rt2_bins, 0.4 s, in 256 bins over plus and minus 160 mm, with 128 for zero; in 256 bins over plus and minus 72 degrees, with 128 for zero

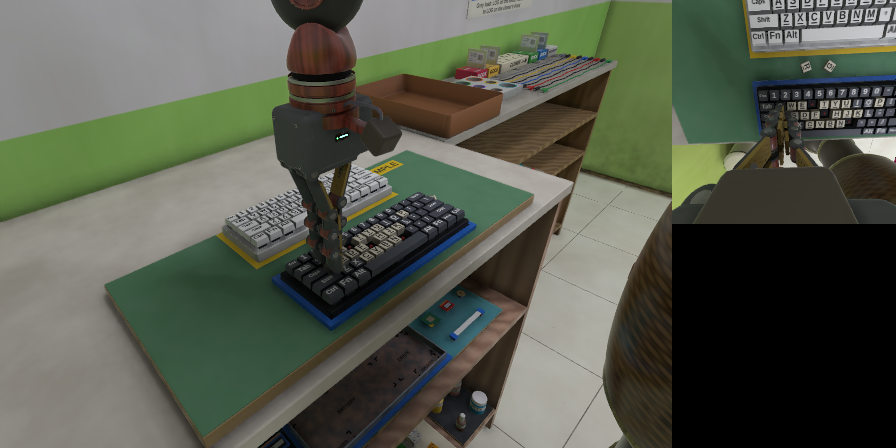R 384 401 73, 0 0 -100, 17 -99 0, 0. Camera 45 595 364, 72 -43 -54, -53 -85 -3

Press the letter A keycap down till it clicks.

0 128 128 124 128 128 128 255
